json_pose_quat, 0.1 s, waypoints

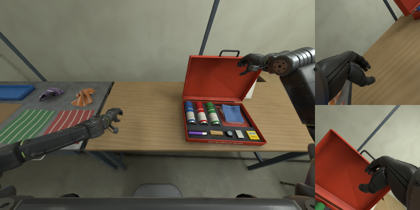R 607 -412 361, 42 -2 -91, 91 -5 42, 36, tips 13 15 105, 18 64 106, 4 64 105, -10 64 102, -23 66 92. L 495 228 108, 33 -6 -94, -93 17 -34, 24, tips 13 -21 105, 17 -58 105, 4 -58 105, -10 -58 102, -23 -60 92. Base. Head 0 49. Camera 131 0 637, 66 0 -75, 0 -100 0
{"right": {"position": [0.607, -0.412, 0.361], "rotation": [0.156, 0.708, 0.672, 0.150], "gripper": 0.036, "thumb": [0.013, 0.015, 0.105], "index": [0.018, 0.064, 0.106], "middle": [0.004, 0.064, 0.105], "ring": [-0.010, 0.064, 0.102], "little": [-0.023, 0.066, 0.092]}, "left": {"position": [0.495, 0.228, 0.108], "rotation": [0.110, -0.631, 0.756, -0.131], "gripper": 0.024, "thumb": [0.013, -0.021, 0.105], "index": [0.017, -0.058, 0.105], "middle": [0.004, -0.058, 0.105], "ring": [-0.010, -0.058, 0.102], "little": [-0.023, -0.060, 0.092]}, "base": [0.000, 0.000, 0.000], "head": [0.002, 0.851]}

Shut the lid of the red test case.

{"right": {"position": [0.668, -0.404, 0.427], "rotation": [0.146, 0.710, 0.675, 0.139], "gripper": 0.037, "thumb": [0.013, 0.014, 0.104], "index": [0.018, 0.064, 0.105], "ring": [-0.011, 0.064, 0.102], "little": [-0.024, 0.066, 0.092]}, "left": {"rotation": [0.109, -0.631, 0.756, -0.132], "gripper": 0.025, "middle": [0.003, -0.058, 0.105], "little": [-0.023, -0.059, 0.091]}, "head": [0.004, 0.850]}
